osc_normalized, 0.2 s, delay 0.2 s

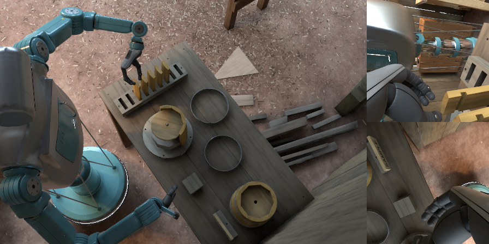R 505 -230 231, 55 72 -42, -26 -33 -91, 29, tips 15 24 124, 21 69 125, 4 69 125. L 373 286 184, 29 -60 -74, 83 54 -11, 22, tips 15 -29 124, 21 -65 125, 4 -65 125. Base. Camera 498 -487 1683, 4 35 -94, 100 -8 2

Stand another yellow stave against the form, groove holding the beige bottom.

[0.000, 0.000, 0.000, 0.000, 0.000, 0.000, 0.38, 0.000, 0.000, 0.000, 0.000, 0.000, 0.000, 0.000, 0.000, 0.000, 0.000, 0.001, -0.057, 0.008, -0.004, -0.005, 0.56, 0.000, 0.000, 0.000, 0.000, 0.000, 0.000, 0.000, 0.000, 0.000, 0.000, 0.000, 0.000]
